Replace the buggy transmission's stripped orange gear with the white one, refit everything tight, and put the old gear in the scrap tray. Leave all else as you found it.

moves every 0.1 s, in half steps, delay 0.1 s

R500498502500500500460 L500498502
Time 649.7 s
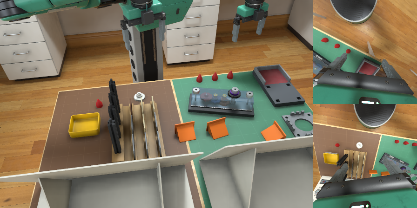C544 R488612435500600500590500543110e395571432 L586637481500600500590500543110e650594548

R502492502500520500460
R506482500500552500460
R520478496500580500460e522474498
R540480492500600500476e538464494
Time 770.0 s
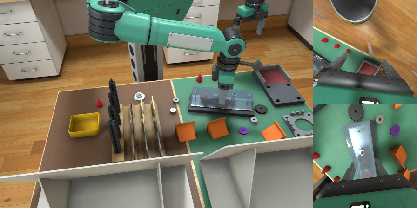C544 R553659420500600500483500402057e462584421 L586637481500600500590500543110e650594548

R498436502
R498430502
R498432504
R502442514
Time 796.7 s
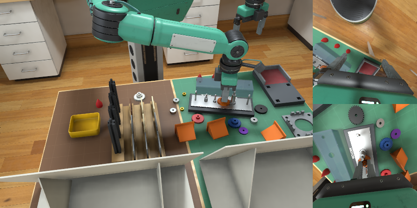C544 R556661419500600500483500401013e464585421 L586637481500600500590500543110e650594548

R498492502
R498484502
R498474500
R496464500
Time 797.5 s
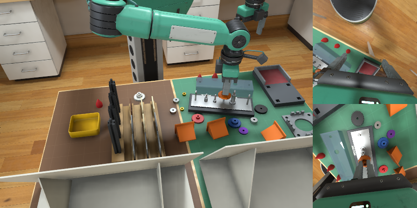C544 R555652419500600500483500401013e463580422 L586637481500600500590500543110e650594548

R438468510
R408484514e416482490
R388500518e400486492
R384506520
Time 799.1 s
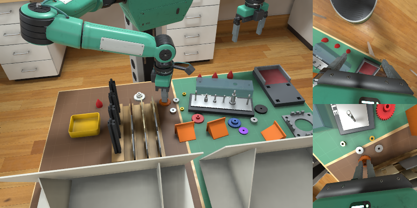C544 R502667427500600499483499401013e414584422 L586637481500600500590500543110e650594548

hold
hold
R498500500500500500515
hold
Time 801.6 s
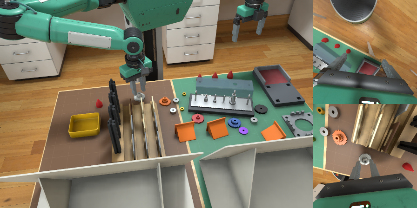C544 R478664436500600500418500443028e388585433 L586636481500600500590500543110e650594548

hold
hold
R500498502
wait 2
R500504500
R500512500
R500514500
R500510500
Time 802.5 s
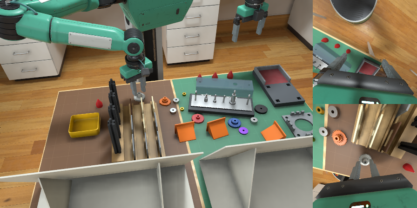C544 R478665436500600500418500443028e388585433 L586636481500600500590500543110e650594548

R500504500
R500502500500500500472
hold
hold
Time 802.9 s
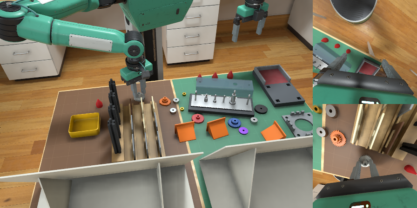C544 R478667435500600500418500443015e388586432 L586636481500600500590500543110e650594548

hold
R498496502
R498486502
R502472502500498500500
R512456500500492500500e506474498
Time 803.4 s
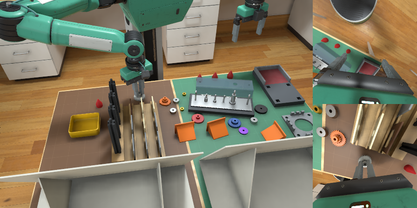C544 R478666435500600500418500443013e388586433 L586637481500600500590500543110e650594548

R524446496500484500500
R544440492500476500500
R564442488500472500500
R592456480500472500500
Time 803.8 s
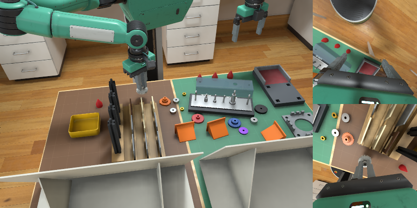C544 R483656435500600500425500434013e392580431 L586636481500600500590500543110e650595548

R614474476500472500500
R626482476500470500500e630482460
R628484476498470498500e628484470
R626484474498470498500
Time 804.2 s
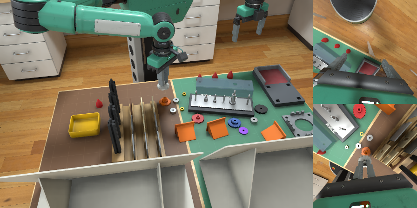C544 R505649430499600501440500420013e414576423 L586637481500600500590500543110e650594548

R626486474498470498500
R624490474500472498500
R622492474500472498500
R614494476498470498500
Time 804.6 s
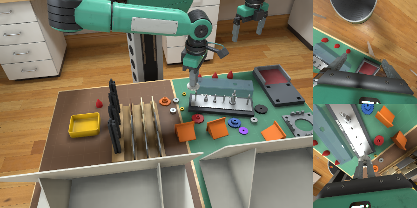C544 R531647424500600500458500409013e440575420 L586637481500600500590500543110e650594548

R600496478498470498500
R576512484498474498500
R550526488498480498500
R522530492498488500500
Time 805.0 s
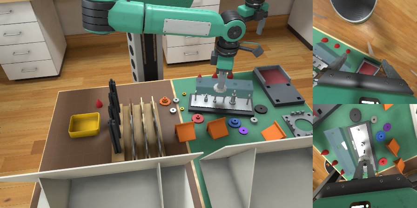C544 R553647420500600500478500403013e460578421 L586637481500600500590500543110e650594548

R504520496
R498508500
R496502500500500498500
hold
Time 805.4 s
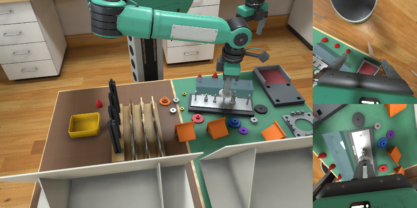C544 R556651419500600500483500401013e464581422 L586637481500600500590500543110e650594548

hold
R498498502
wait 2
R496498502e504492502
Re504492502
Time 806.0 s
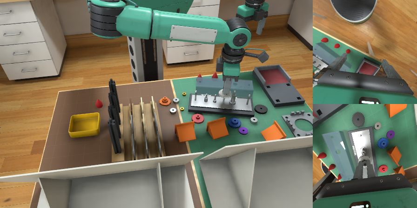C544 R556652419500600500483500401013e463582422 L586637481500600500590500543110e650594548

hold
hold
hold
R498500500
R498502500
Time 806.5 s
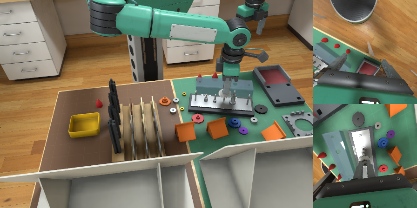C544 R556652419500600500483500401013e463580422 L586637481500600500590500543110e650594548

R498504500
R496504500
R496506502
R498506502
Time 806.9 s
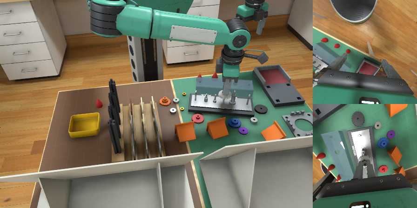C544 R556653419500600500483500401013e464581422 L586637481500600500590500543110e650594548

hold
hold
hold
R498504502
R498512502
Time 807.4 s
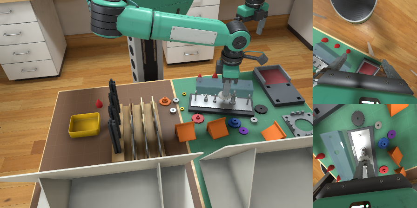C544 R556654419500600500483500401013e464581422 L586637481500600500590500543110e650594548

R498522502
R498524502
R498524502
R498518502
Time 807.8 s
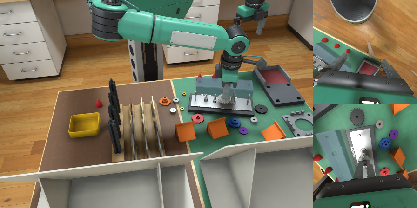C544 R556658419500600500483500401013e464583422 L586637481500600500590500543110e650594548

R498512502
R498508500
hold
hold
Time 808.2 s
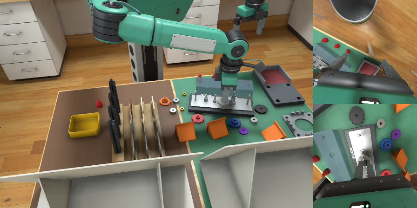C544 R556661419500600500483500401013e464585421 L586637481500600500590500543110e650594548

hold
R498498502500500500516
hold
hold
hold
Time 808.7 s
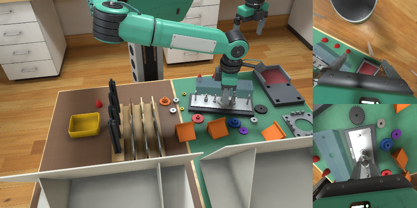C544 R556661419500600500483500401028e465585421 L586637481500600500590500543110e650594548

R496496500
R496492500
R498484500
R498478502
R498468498500500500505
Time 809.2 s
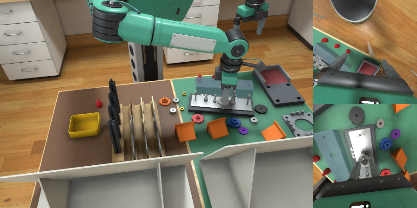C544 R556660419500600500483500401029e464585421 L586637481500600500590500543110e650594548

R500452490
R508450468
R514462440
R518498424
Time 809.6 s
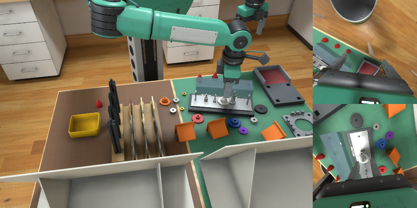C544 R556652416500600500483500401034e464581422 L586636481500600500590500543110e650594548

R518538426
R514562444
R508564460
R504552476
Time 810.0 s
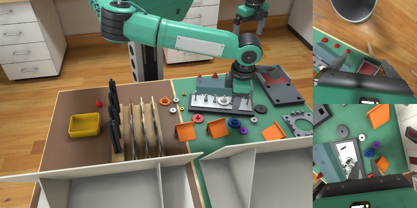C544 R561657402500600501483501401034e470587423 L586637481500600500590500543110e650594548

R502538486
R500520494
R498508498
hold
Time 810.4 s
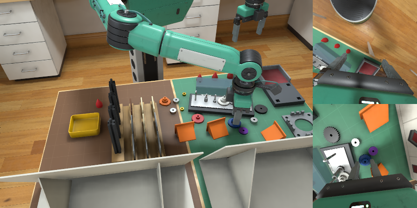C544 R562666398500600500483500401034e473593424 L586637481500600500590500543110e650594548

hold
R498504502
R498510502
R498512502
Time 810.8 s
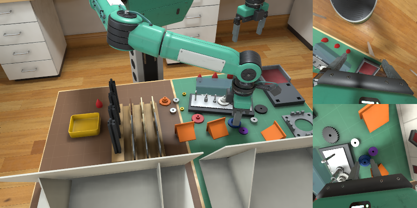C544 R562667398500600500483500401034e473593424 L586637481500600500590500543110e650594548

R498510502
hold
R498502502
R498500500500500500466
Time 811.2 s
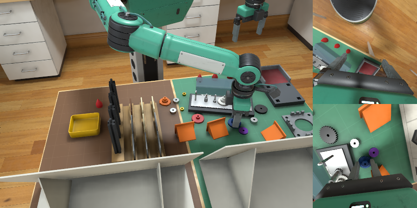C544 R562669398500600500483500401034e473594424 L586637481500600500590500543110e650594548

hold
hold
hold
R496496502
R496490502
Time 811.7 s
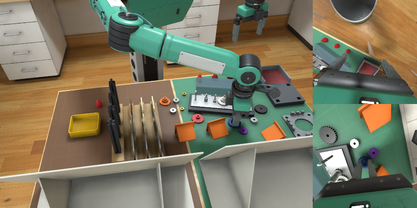C544 R562669398500600500483500401018e474594424 L586637481500600500590500543110e650594548

R496482504
R490470514
R482456528
R472442544
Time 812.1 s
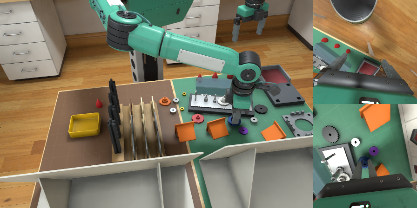C544 R561666399500600500483500401018e472592423 L586637481500600500590500543110e650594548

R464436558
R458436566
R456446568e454454496
R460474562e462474496
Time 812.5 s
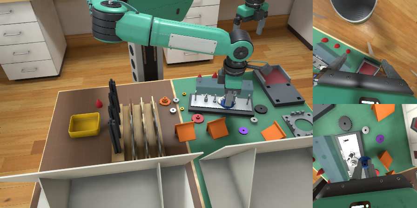C544 R555654410500600499483499401018e463584421 L586637481500600500590500543110e650594548

R468502552e472494496
R478518534
R488518516
R496510506
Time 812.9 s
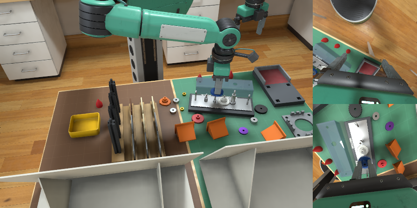C544 R548652420500600500483500401018e456580420 L586637481500600500590500543110e650594548

R498502502
R498498502
hold
hold
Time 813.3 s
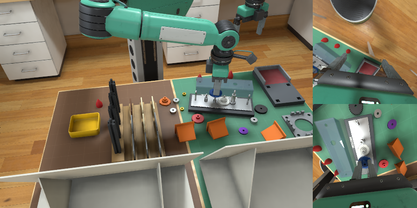C544 R548654421500600500483500401018e456581420 L586637481500600500590500543110e650594548

R498500500
R498502500
R498504500
R500506500
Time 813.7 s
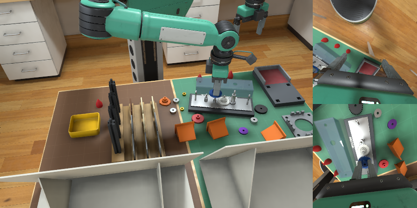C544 R548654421500600500483500401018e456581420 L586637481500600500590500543110e650594548

R500506502
R498506502
hold
R498500502500502498500
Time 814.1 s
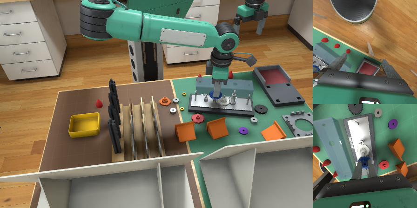C544 R548656421500600500483500401018e456582420 L586637481500600500590500543110e650594548

hold
R498498502500500500500
hold
R498506502
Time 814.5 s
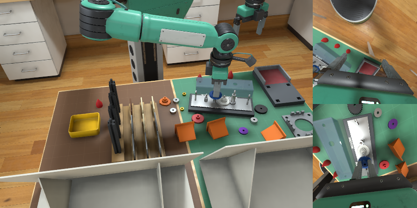C544 R548656421500600500483500402018e456582420 L586637481500600500590500543110e650594548

R498514502
R498522502
R498522502
R498516502
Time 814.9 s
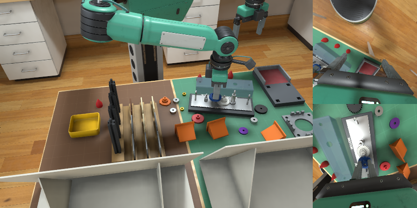C544 R548659421500600500483500402018e457583420 L586637481500600500590500543110e650594548

R498508502
R498504502
hold
hold
R498500502500500500516
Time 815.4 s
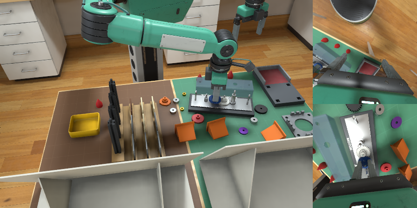C544 R548661421500600500483500402018e457585420 L586637481500600500590500543110e650594548

hold
hold
hold
R498492500
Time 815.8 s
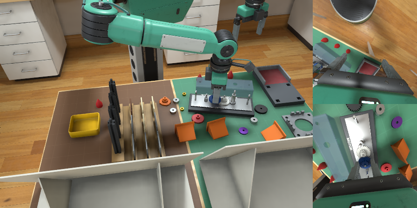C544 R548661421500600500483500402034e457585420 L586637481500600500590500543110e650594548

R498480500
R492470496500500500494
R484464488
R468470472
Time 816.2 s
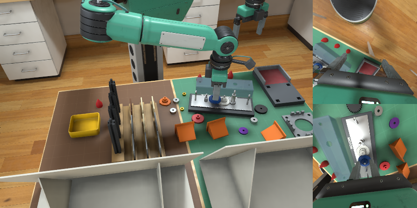C544 R547657420500600500483500401029e456583420 L586637481500600500590500543110e650594548

R452484456
R444506450
R444528450
R452542458
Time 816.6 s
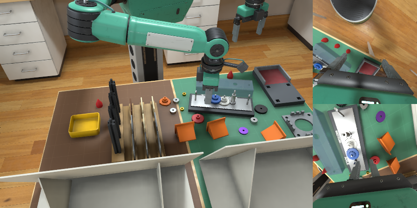C544 R538656411500600500483500402028e448582419 L586636481500600500590500543110e650594548

R462542466e478522496
R474532478e488514498
R484524490e494508500
R494514498e498508500
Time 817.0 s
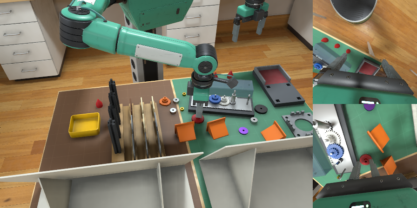C544 R531664405500600500483500402028e442586418 L586637481500600500590500543110e650594548

R498504500
hold
hold
hold
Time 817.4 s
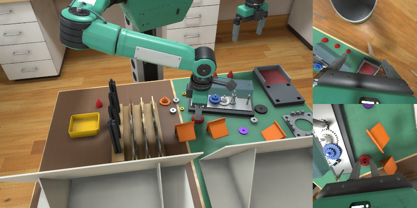C544 R531666404500600500483500402028e441587418 L586637481500600500590500543110e650594548

R498506502
R498512502
R498514500
R500508500
R500504500
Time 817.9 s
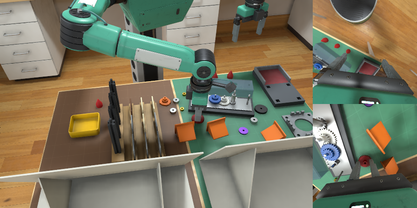C544 R531668404500600500483500402028e442588418 L586637481500600500590500543110e650594548

R498502502
hold
hold
R498498500500500498472
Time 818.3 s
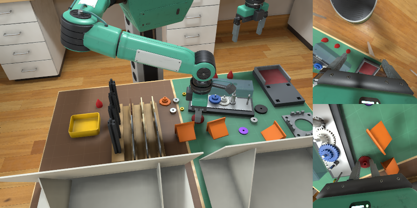C544 R531669404500600500483500402028e442589418 L586637481500600500590500543110e650594548

hold
R498498502500500500500
hold
R500498502
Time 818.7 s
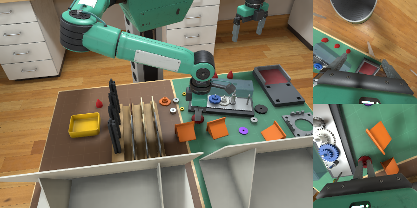C544 R531669404500600500483500402013e441589418 L586636481500600500590500543110e650594548

R500488500
R500476502
R502462510
R506454520
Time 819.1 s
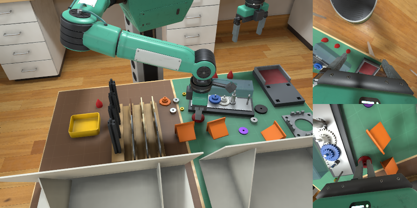C544 R531667404500600500483500402013e441588418 L586637481500600500590500543110e650594548

R512442530
R520434540
R526438550
R528454558
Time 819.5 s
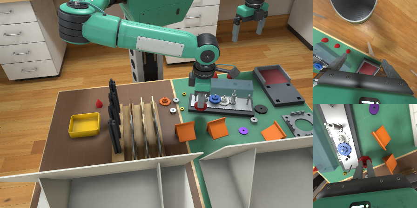C544 R534655410500600500483500402013e442582419 L586637481500600500590500543110e650594548

R524484554
R520508544
R510518528
R504516514
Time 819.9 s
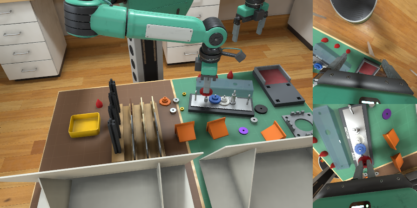C544 R539651420500600500483500401013e447579419 L586637481500600500590500543110e650594548

R500510506
hold
hold
hold
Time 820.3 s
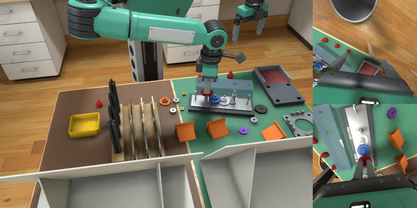C544 R540654422500600500483500402013e448581419 L586637481500600500590500543110e650594548

R498500500
R498502498
R498504500
R498504500
R498506502
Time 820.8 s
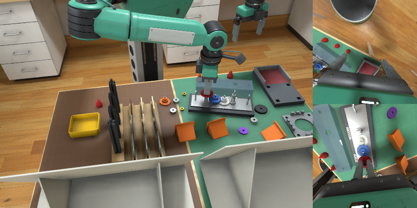C544 R540654422500600500483500402013e448581419 L586637481500600500590500543110e650594548

R498506502
hold
hold
R498498500
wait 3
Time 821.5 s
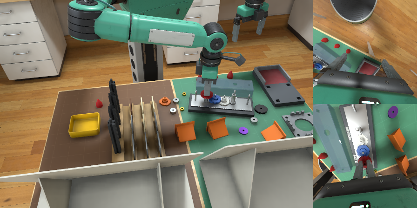C544 R540656422500600500483500402013e448582419 L586637481500600500590500543110e650594548

R498508502e506502500
R498516502e506504500
R498516500
R498512500
hold
